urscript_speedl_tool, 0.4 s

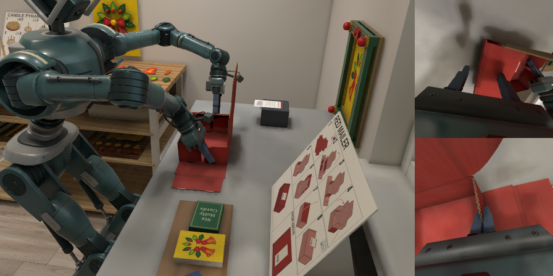R 22 603 1043, 56 82 -8, -15 0 -99, 2. L 44 545 1310, -4 90 -44, -12 -44 -89, 63. Base. Camera 1408, 1 45 89, 100 -2 0

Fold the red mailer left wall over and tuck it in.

speedl(in_tool([0.000, 0.000, 0.000, 0.00, 0.00, 0.00]), a=5) # right
rq_move(255) # right
speedl(in_tool([-0.005, 0.078, 0.045, 0.20, 0.46, 0.19]), a=5) # left
rq_move(151) # left
set_base([0.000, 0.000, 0.000])
